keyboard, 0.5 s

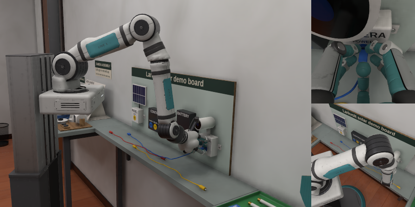R 209 458 1310, 61 50 61, 1 77 -64, 26, tips 0 -20 147, 19 -6 146, 14 18 147, 13 -17 93, -21 -6 147. Base. Camera 567, 0 19 98, 100 -1 0

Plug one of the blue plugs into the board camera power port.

> a11 f7 s5 k4 e7 l5
